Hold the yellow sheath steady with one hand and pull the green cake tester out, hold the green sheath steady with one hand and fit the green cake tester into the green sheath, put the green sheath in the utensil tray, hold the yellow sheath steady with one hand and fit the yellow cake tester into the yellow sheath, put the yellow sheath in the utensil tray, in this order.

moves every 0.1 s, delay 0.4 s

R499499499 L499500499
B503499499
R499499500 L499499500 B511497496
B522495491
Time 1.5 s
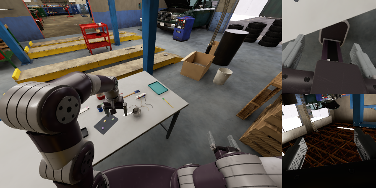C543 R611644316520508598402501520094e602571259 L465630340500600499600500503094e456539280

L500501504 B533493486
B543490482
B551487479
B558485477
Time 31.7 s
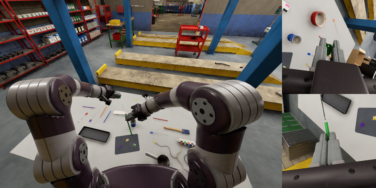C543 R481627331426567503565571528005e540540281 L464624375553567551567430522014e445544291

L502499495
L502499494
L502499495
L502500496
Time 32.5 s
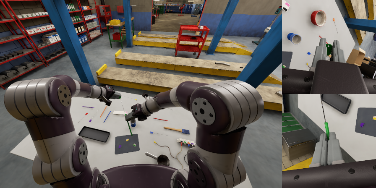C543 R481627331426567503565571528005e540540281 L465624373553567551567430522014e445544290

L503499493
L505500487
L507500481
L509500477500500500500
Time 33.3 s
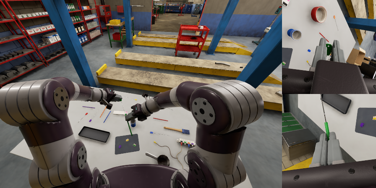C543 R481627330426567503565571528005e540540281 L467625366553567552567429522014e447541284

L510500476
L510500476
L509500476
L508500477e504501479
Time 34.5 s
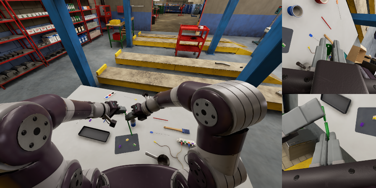C543 R481626331426567503565571528005e540540281 L476625344553567552568430522014e452537265

hold
hold
L502500497499501499517
hold
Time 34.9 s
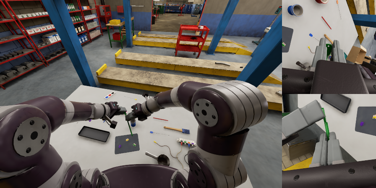C543 R481626330426567502565571528005e540540281 L476625343552567552568430522014e452537264

hold
hold
L499498500
L492492503
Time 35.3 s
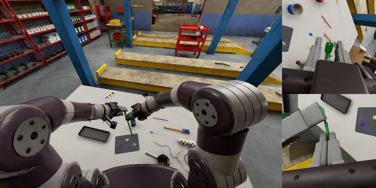C543 R481626331426567503565571528005e540540281 L476625342553567552567429523031e452537264

L484488507500499500514
L480498510498496499500
L481513513495493498500
L482529516492489496500
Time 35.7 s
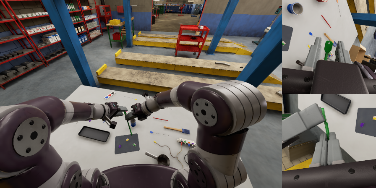C543 R480626331426567503565571528005e540540281 L475624343554567551567429522031e452537263

L480539517490486495500
L474541517490485494500
L467538516490485494500
L463538514490485493500
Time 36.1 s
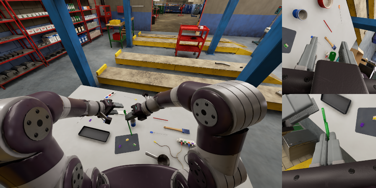C543 R481626331426567503565571528005e540540281 L467628348551569552562429533045e449538272

L463539511490485493500
L463540507490485493500
L466538504491486494500
L478524502495490497500
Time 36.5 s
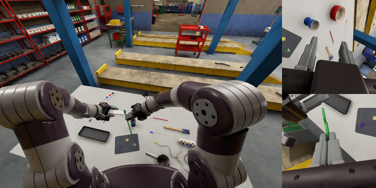C543 R481626331426567503565571528005e540540281 L454645355547572551546431556045e440546290

L492509500
hold
hold
L501499499500500500500
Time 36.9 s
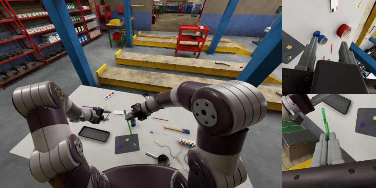C543 R481626331426567503565571527005e540540280 L442659358545574550529435570045e431554299

L501499499
hold
B497498502
B493495504
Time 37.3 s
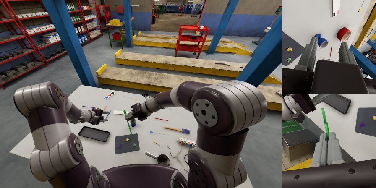C543 R481626331426567503565571528005e540540281 L441660358544574551528435571045e429556301

B488492506
B485489507
B481487509
B478484511
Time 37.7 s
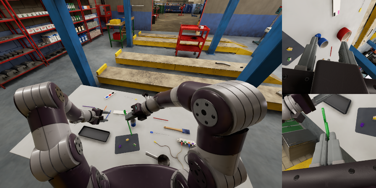C544 R481626330426567503565571527005e541540280 L441661358544574550527435571045e430556300

B474482513
B471479514
B468477516
B464474518
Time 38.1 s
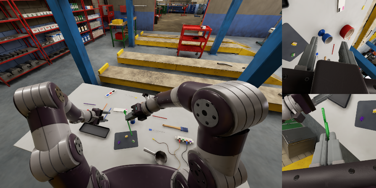C544 R481626330426567503565571528005e540540281 L441660358544574550527435571045e429555301

B461472520
B458470521
B456468522
B453466523
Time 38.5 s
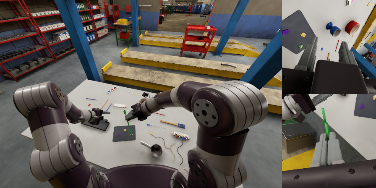C544 R481626330426567503565571527005e541540280 L441660358544574550527435571045e430555300

B451464525
B448462526
B446461527
B444460528
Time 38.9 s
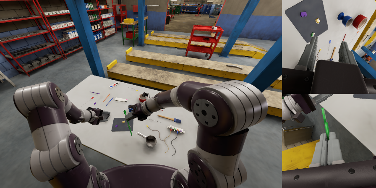C544 R481626330426567503565571528005e541540280 L441660358544574550527435571045e430555300

B443458529
B442457529
B440456530
B439455531
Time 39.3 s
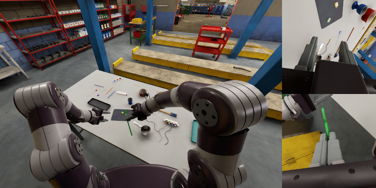C544 R481626330426567503565571527005e541540280 L441660358544574550527435571045e430555300

B438454531
B438454531
B437454531
B437454532
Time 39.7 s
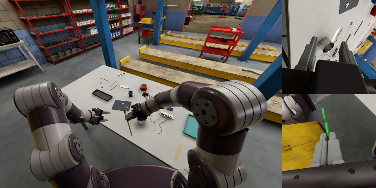C544 R481626331426567503565571527005e541540280 L441660358544574550527435571045e430556300

B438454531
B438454531
B438455531
B439456531
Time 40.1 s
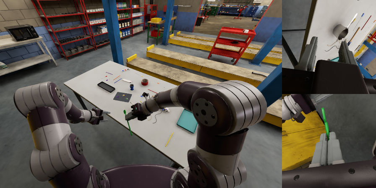C543 R481626331426567503565571528005e538540284 L441660358544574550527435571045e428556305

B440456530
B442457529
B443458529
B445460528
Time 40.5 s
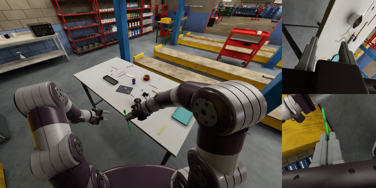C543 R481626331426567503565571528005e540540281 L441660358544574551527435571045e430556301

B447461527
B449463525
B451464524
B454466523
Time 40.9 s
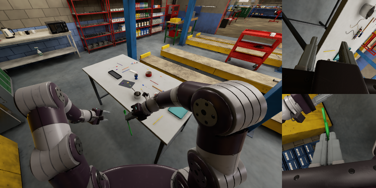C543 R481626331426567503565571528005e540540281 L441660358544574551527435571045e430556301

B456468522
B459471521
B462473519
B465475517
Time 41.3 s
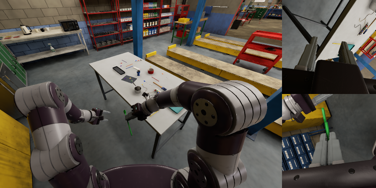C543 R481626331426567503565571528005e539540283 L441660358544574551527435571045e428556304

B468477516
B471480514
B475482512
B479485511
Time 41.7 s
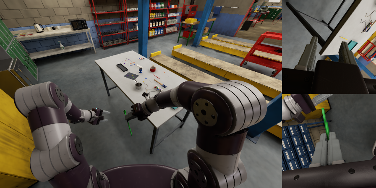C543 R481626331426567503565571528005e539540283 L441660358544574551527435571045e428556303

B483487509
B486490507
B490493505
B493496503
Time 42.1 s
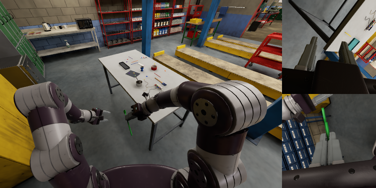C543 R480626331426567503565571528005e540540281 L441660358544574551528435571045e429556301

hold
B501497502
B503492503
B505486506
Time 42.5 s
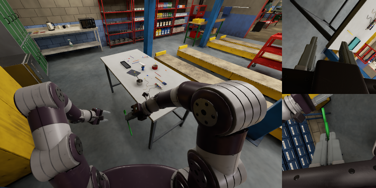C543 R480626331426567503565571528005e540540281 L441660358544574551528435571045e429556301

B507481508
B510476510
B512470512
B514465515
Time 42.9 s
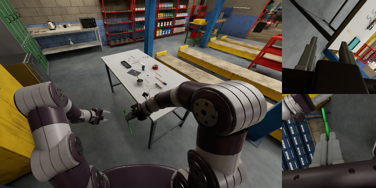C543 R481626331426567503565571528005e542540281 L442660358545574550527435571045e431556300

B515460517
B517455519
B519451521
B521448522
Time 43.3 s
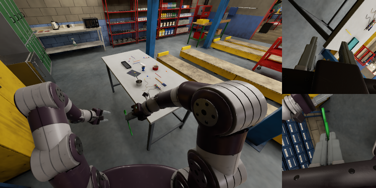C543 R481626331426567503565571528005e539540280 L441660358544574551527435571045e429556300

B523444524
B524440525
B525437527
B526435528
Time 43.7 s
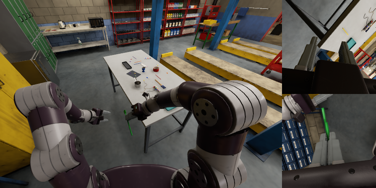C543 R481626331426567503565571528005e541540281 L441660358544574551527435571045e430556301

B527434528
B527431529
B528430530
B528430530
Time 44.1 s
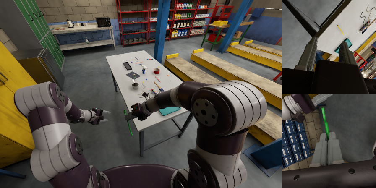C543 R481626331426567503565571528005e540540281 L441660358544574550527435571045e430556301

B528430530
B528429530
B528430529
B528431529
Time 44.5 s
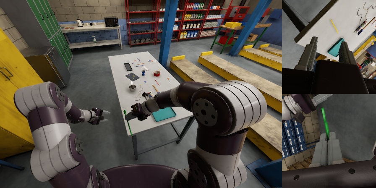C543 R480626331426567503565571528005e540540281 L441660358544574551527435571045e429556301

B527434528
B526435528
B525437527
B524440525
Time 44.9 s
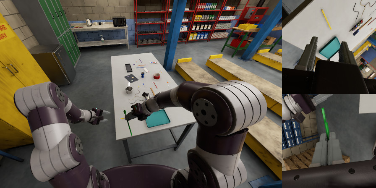C543 R480626331426567503565571528005e540540281 L441660358544574551528435571045e429556301

L500499499 B522444524
B521447523
B519451521
B517456518
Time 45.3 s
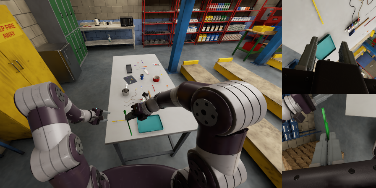C543 R480626331426567503565571528005e540540281 L441660358544574550528435571045e429556300

B515461516
B514465515
B512470513
B510475511
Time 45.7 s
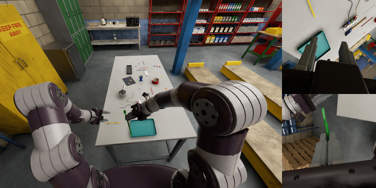C544 R480626330426567503565571527005e540540280 L441660358544574550528435571045e429556300

B507481508
B505487505
B503493503
hold
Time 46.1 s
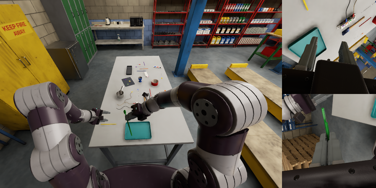C544 R480626330426567503565571527005e540540280 L441660358544574550528435571045e429556300

hold
hold
hold
hold
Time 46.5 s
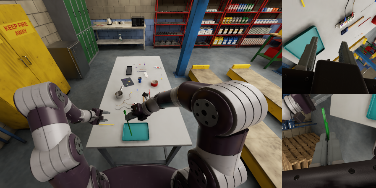C544 R480626330426567503565571528005e540540280 L441660358544574550528435571045e429556300

R502511504504494496500
R501523508508489492500
R501529510510487491500
R501529510510487490500
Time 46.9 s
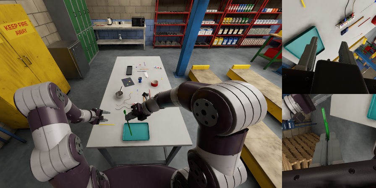C543 R481626331426567503565571528005e540540281 L441660358544574550527435571045e430556300

R502528509510486490500
R502527509510486491500
R502527509510486492500
R502527510510485492500
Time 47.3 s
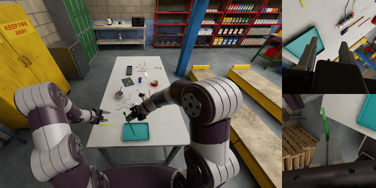C543 R481635334433574500566560545005e538542287 L441660358544574550527435571045e430556300

R502527510509485492500
R502527510509485492500
R501526510509485492500
R501525509509485493500
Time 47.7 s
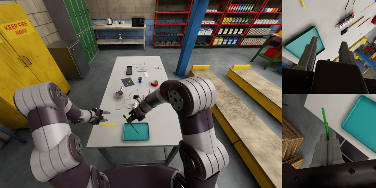C543 R481649339445583497560542569005e531549298 L441660358544574551527435571045e430556300

R502525509508484494500
R502526510508484494500
R502526510508484494500
R501526510509484494500
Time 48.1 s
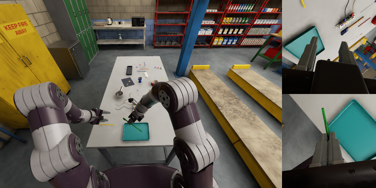C544 R481661344455589496546526585005e526555305 L441660358544574550527435571045e430556300

R501525510508483495500
R501525510508483496500
R501525510508483496500
R501523510508484496500
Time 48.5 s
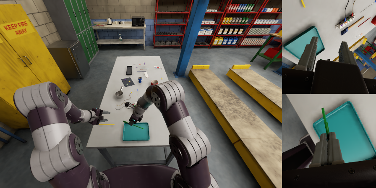C544 R482672348464593497525513596005e522563312 L441660358544574550527435571045e430556300

R501514506505490498500
hold
hold
hold
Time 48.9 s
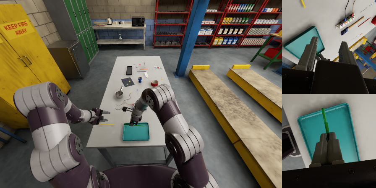C544 R482683353471596499500502600005e518572317 L441660358544574550527435571045e430555300

hold
hold
R501500500
R502500500
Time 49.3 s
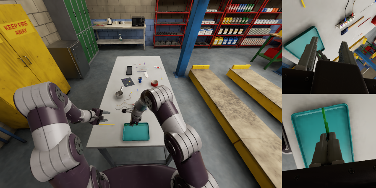C543 R482685353471596499497500600005e518572318 L441660358544574550527435571045e430555300

R502499500
hold
hold
R505512502
R509525505500500499500
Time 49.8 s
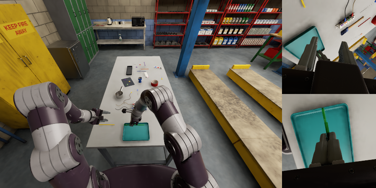C544 R482685354471596499497500600005e518573318 L441660358544574550527435571045e430556300

R510530505
R508527504
R505520503501499500500
R503515500
